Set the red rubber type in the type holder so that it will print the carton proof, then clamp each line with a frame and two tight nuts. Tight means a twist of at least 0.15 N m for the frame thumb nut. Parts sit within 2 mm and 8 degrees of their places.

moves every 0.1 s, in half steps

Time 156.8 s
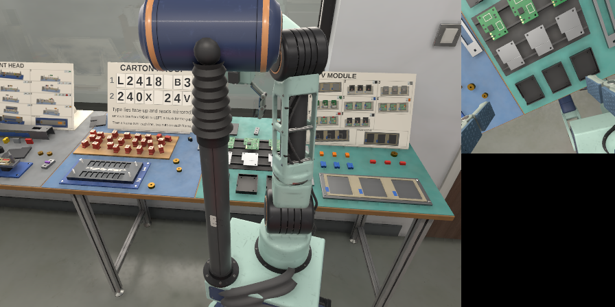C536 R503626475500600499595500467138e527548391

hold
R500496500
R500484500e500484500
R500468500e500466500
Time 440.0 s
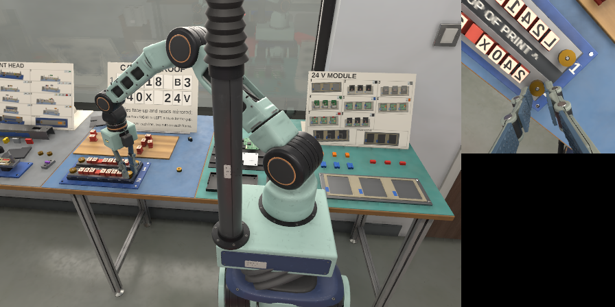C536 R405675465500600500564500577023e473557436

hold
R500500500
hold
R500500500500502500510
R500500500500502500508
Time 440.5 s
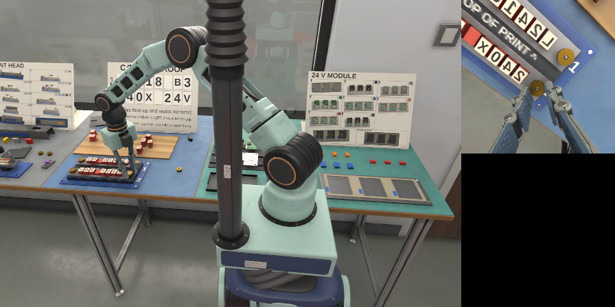C536 R405675465500600500567500574023e473557436

hold
hold
R500496500
R500482500
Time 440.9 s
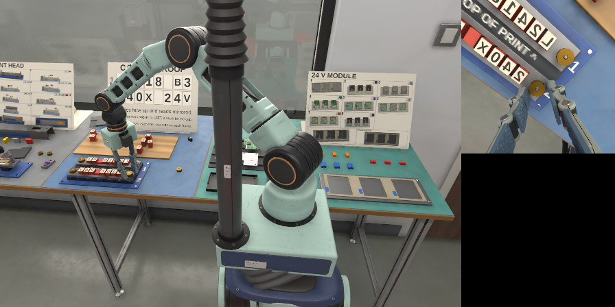C536 R405675465500600500567500574031e473557435

R500466500500500500540
R500450500500500500540
R498442502500500500540
R493450505500500500540
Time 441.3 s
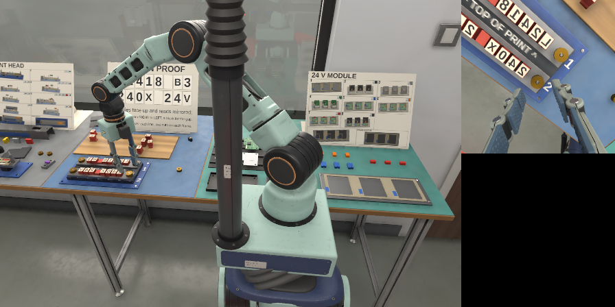C536 R405667465500600500567500574046e476553434

R489462509500500500540
R482460512500500498540
R478450516500500498540
R476442519500500500540
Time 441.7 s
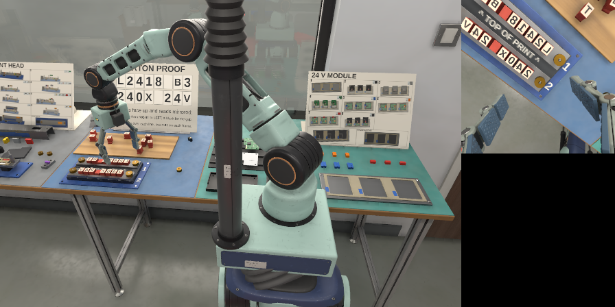C536 R401655468500600500567499574109e476553433

R475442521500500500529
R476448519
R480458514
R487472509
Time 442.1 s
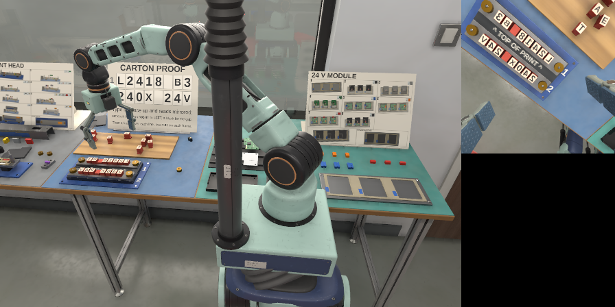C536 R397645472500600500567500574137e474555434

R493484505
R496494502
hold
R500500500
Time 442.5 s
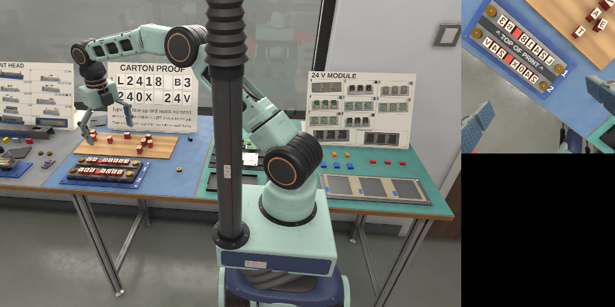C536 R395642472500600500567500574137e473556434

hold
hold
hold
hold
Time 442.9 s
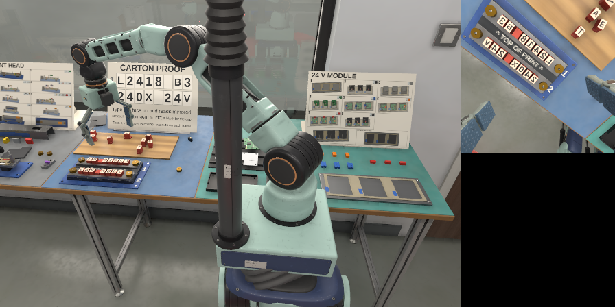C536 R395642473500600500567499574137e473556434

hold
hold
hold
hold
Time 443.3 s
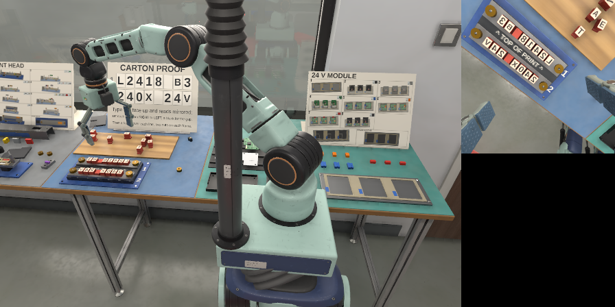C536 R395642473500600500567499574137e473556434

done
